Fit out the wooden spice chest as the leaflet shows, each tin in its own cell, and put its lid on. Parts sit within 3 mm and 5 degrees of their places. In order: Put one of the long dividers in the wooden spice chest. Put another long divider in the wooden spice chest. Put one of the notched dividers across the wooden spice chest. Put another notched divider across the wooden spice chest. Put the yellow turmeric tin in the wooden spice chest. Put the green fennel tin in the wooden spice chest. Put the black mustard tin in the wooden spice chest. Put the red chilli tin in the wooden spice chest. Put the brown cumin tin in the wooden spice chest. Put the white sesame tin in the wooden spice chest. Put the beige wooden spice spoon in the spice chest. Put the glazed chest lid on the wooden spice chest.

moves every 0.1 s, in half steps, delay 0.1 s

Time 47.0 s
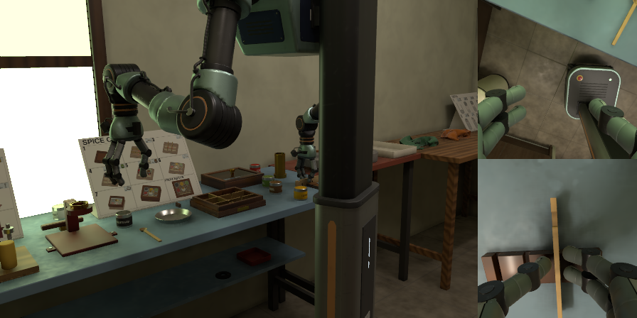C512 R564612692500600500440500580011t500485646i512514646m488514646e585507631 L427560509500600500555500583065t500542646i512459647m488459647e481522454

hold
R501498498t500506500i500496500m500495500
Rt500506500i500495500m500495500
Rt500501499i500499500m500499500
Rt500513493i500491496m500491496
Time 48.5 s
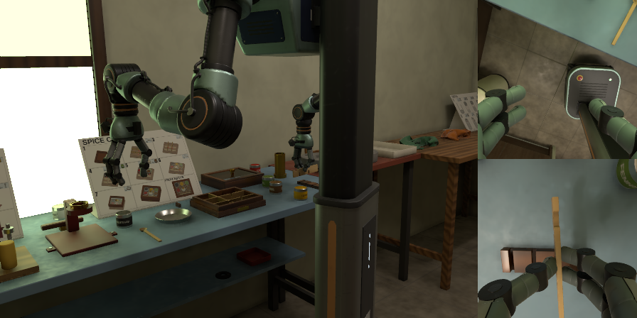C512 R558599688500600500430500571000t500493644i512509646m488509646e596499632 L427560509500600500555500583065t500542646i512459647m488459647e481522454

R405492423499444504500
R399496421499440504500
R401498422499440504500
R405498425499442504500
R406498425501442504500
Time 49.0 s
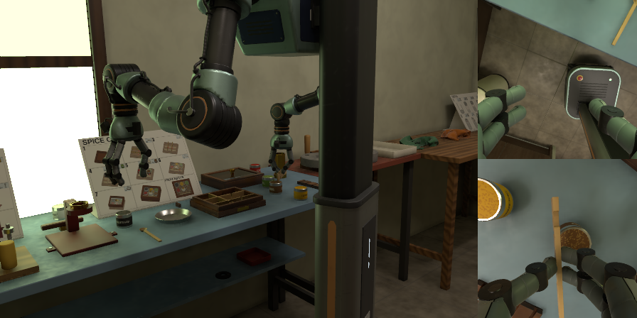C512 R533598667498600498403498526000t500493644i512509646m488509646e593508623 L427560509500600500555500583065t500542646i512459647m488459647e481522454

R403498422501440504500
R403498422501442504500
R401500422501442504500
R406500425501442504500
R408500426501442504500
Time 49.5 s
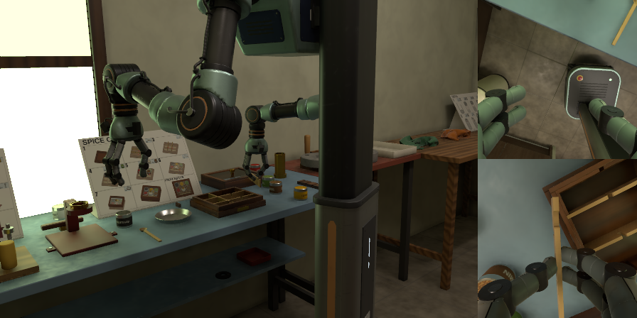C512 R506598647495600497404494471000t500493644i512509646m488509646e576523606 L427560509500600500555500583065t500542646i512459647m488459647e481522454

R419504434501450503500
R443512450501464503500
R469512473501478503500
R489506490
hold
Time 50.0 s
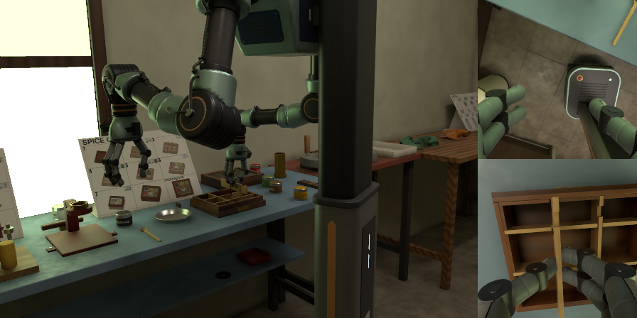C512 R490600633494600496421493440000t500493644i512509646m488509646e559528592 L426560508500600500555500583065t500542646i512459647m488459647e481522454

hold
R503498499
hold
R501500498
R504508501501500504500t500529481i500475486
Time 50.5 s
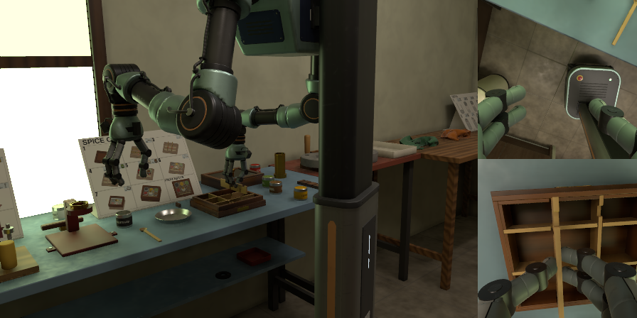C512 R490600634494600496420493440000t500493644i512509646m488509646e558528592 L427560508500600500555500583065t500542646i512459647m488459647e481522454

R506514502502498507500
R508516502503498505500
R504512499
R501508498501500503500
R497504497
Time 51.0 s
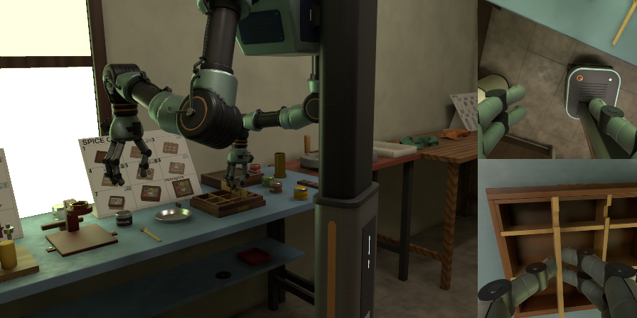C512 R490604634491600497421491439000t500493645i512509646m488509646e560528592 L427560508500600500555500583065t500542646i512459647m488459647e481522454

R501500498
R504498501
R506498502
R506500502
R504500499498500499500
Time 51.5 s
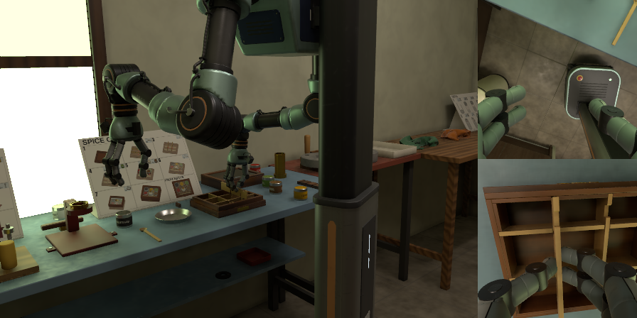C512 R490604634490599498421490439000t500493645i512509646m488509646e560528592 L427560508500600500555500583065t500542646i512459647m488459647e481522454

R501502496497500497500
R503500499495500496500
R504500499495500496500
hold
R501500496
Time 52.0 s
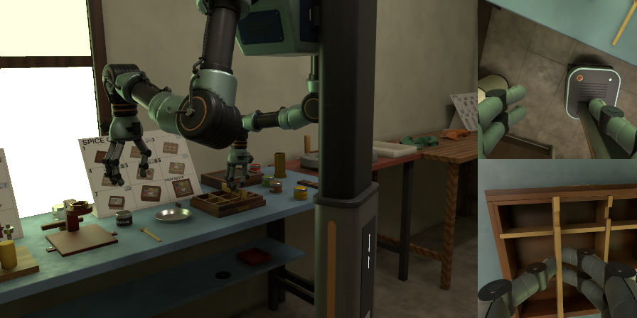C512 R491605634492600494421490440000t500493644i512509646m488509646e559528593 L427560509500600500555500583065t500542646i512459647m488459647e481522454

R500500494
R499500496
R500500500
R501500503
R501502503
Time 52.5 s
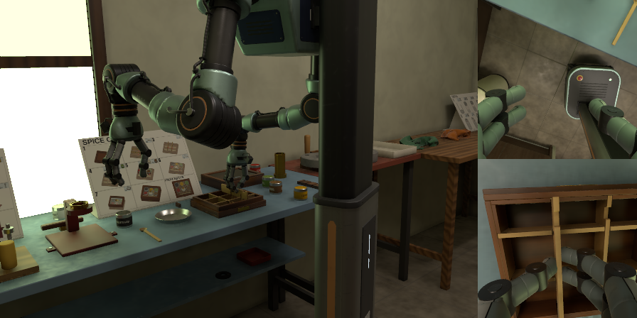C512 R490605633493600494421490440000t500493645i512509646m488509646e558528593 L427560508500600500555500583065t500542646i512459647m488459647e481522454

R502502501
R502500501
R502500501
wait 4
R501498503
hold
hold
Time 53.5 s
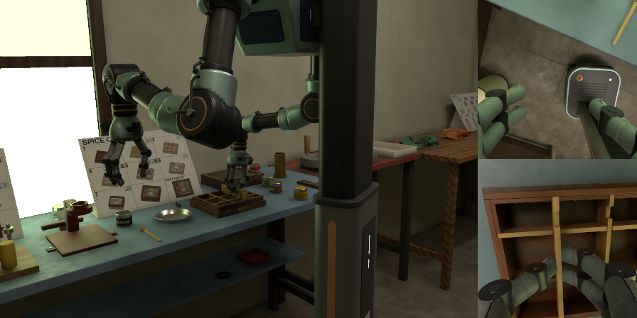C512 R490606634493600494421490440000t500493645i512509646m488509646e558528593 L427560508500600500555500583065t500542646i512459647m488459647e481522454

Rt500528482i500474485m500474485
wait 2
R502502501
R502506501
R502510501
R503510499
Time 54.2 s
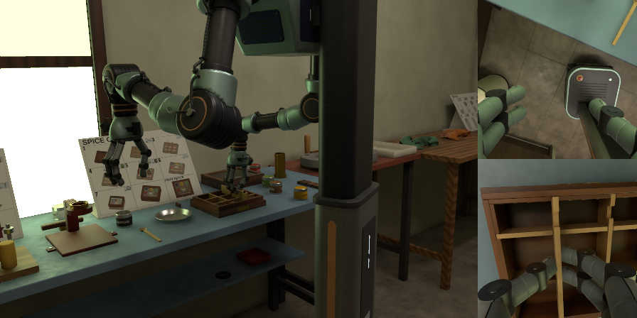C512 R490607634493600494421490439000t500493645i512509646m488509646e558528594 L427560508500600500555500583065t500542646i512459647m488459647e481522454

R503510499
R502510501
R502510501
R502510501
R502510501
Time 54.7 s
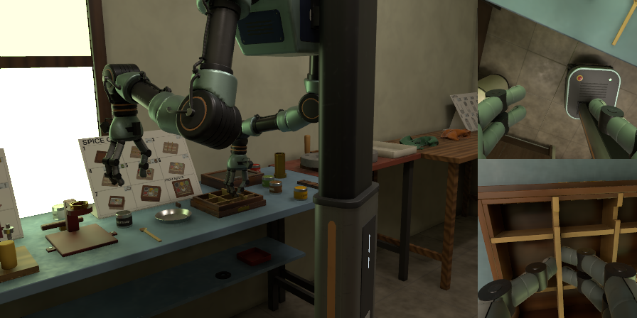C512 R490610634493600494421490440000t500493645i512509646m488509646e557528594 L427560508500600500555500583065t500542646i512459647m488459647e481522454

R502508501
R502506501
R502504501
hold
hold
Rt500520489i500481491m500481491
